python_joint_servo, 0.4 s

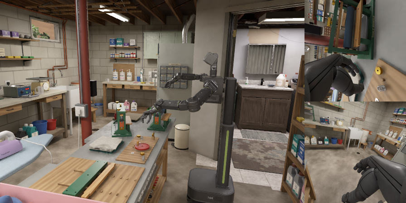R joints 114 82 -112 90 -107 47 -114, 575 -504 312, 36 30 -88, 74 -67 7, 64, tips 13 1 104, 18 77 106, 3 78 106, -10 78 102, -23 77 91. L joints 44 64 -54 96 25 -58 24, 579 435 141, 13 53 -84, -99 16 -6, 26, tips 13 -20 104, 19 -59 105, 5 -58 106, -8 -34 56, -18 -33 50. Torso joints 769. Base. Camera 112 2060 667, 24 -95 -20, -97 -25 2
right.servo_j([1.984, 1.432, -1.955, 1.574, -1.873, 0.813, -1.984])
right.gripper.move(0.064)
right.move_thumb(0.013, 0.001, 0.104)
right.move_index(0.018, 0.077, 0.106)
right.move_middle(0.003, 0.078, 0.106)
right.move_ring(-0.010, 0.078, 0.102)
right.move_little(-0.023, 0.077, 0.091)
left.servo_j([0.761, 1.119, -0.950, 1.683, 0.432, -1.009, 0.412])
left.gripper.move(0.026)
left.move_thumb(0.013, -0.020, 0.104)
left.move_index(0.019, -0.059, 0.105)
left.move_middle(0.005, -0.058, 0.106)
left.move_ring(-0.008, -0.034, 0.056)
left.move_little(-0.018, -0.033, 0.050)
torso.move(0.769)
base.move(0.000, 0.000, 0.000)

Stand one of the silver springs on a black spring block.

right.servo_j([1.984, 1.432, -1.954, 1.575, -1.874, 0.814, -1.984])
right.move_thumb(0.012, 0.001, 0.104)
right.move_little(-0.023, 0.080, 0.090)
left.servo_j([0.753, 1.014, -0.952, 1.363, 0.443, -0.933, 0.398])
left.move_thumb(0.013, -0.020, 0.105)
left.move_index(0.019, -0.059, 0.106)
left.move_middle(0.005, -0.058, 0.105)
left.move_ring(-0.008, -0.033, 0.056)
